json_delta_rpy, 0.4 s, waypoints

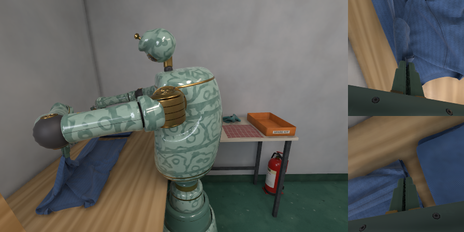R 624 -427 907, 26 -5 -96, -20 -98 0, 2. L 555 61 973, 20 -7 -98, -88 42 -21, 4. Base. Camera 34 728 1357, 2 -95 -31, -100 -1 -4

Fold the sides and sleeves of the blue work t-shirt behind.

{"right": {"position": {"x": -14.9, "y": -1.0, "z": -15.4}, "grip": 0.00}, "left": {"position": {"x": -0.1, "y": 0.0, "z": 0.1}, "grip": 0.05}, "base": {"forward": -0.1, "left": 0.1, "turn_left": 0.0}}
